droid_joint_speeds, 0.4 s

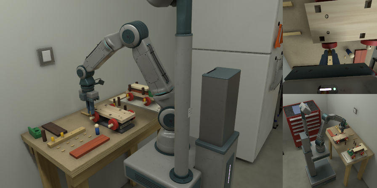R joints -27 18 -15 109 6 53 -81, 499 116 91, 0 0 -100, -100 -1 0, 12. Torso joints 457. Base. Camera -415 744 575, 62 -71 -35, -76 -64 -5

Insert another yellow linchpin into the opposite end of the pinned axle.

[0.01, 0.04, 0.01, 0.02, 0.01, -0.06, 0.01, 1.00, 0.000, 0.000, 0.000, 0.000]
